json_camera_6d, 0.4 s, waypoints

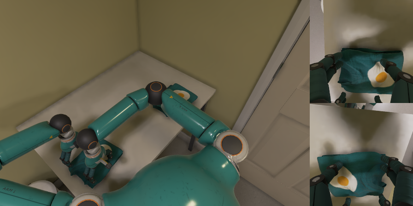R -229 280 835, 0 67 74, -54 62 -57, 90, tips 0 -54 146, 12 54 147, -12 53 147. L -344 230 880, -2 66 75, 53 -63 57, 90, tips 0 54 146, 12 -53 147, -12 -52 146. Base. Camera 1646, 1 -66 -75
{"right": {"position": [-0.229, 0.280, 0.835], "rotation": [0.844, 0.398, -0.359, -0.536, 0.624, -0.569], "gripper": 0.090, "thumb": [0.000, -0.054, 0.146], "index": [0.012, 0.054, 0.147], "middle": [-0.012, 0.053, 0.147]}, "left": {"position": [-0.344, 0.230, 0.880], "rotation": [-0.848, -0.408, 0.339, 0.530, -0.630, 0.567], "gripper": 0.090, "thumb": [0.000, 0.054, 0.146], "index": [0.012, -0.053, 0.147], "middle": [-0.012, -0.052, 0.146]}, "base": [0.000, 0.000, 0.000]}

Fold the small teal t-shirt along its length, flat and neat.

{"right": {"position": [-0.229, 0.293, 0.851], "rotation": [0.844, 0.399, -0.358, -0.536, 0.623, -0.569], "gripper": 0.085, "thumb": [0.000, -0.053, 0.146], "index": [0.012, 0.050, 0.147], "middle": [-0.012, 0.050, 0.147]}, "left": {"position": [-0.344, 0.243, 0.896], "rotation": [-0.847, -0.409, 0.339, 0.531, -0.630, 0.567], "gripper": 0.087, "thumb": [0.000, 0.053, 0.145], "index": [0.012, -0.051, 0.146], "middle": [-0.012, -0.051, 0.147]}, "base": [0.000, 0.000, 0.000]}
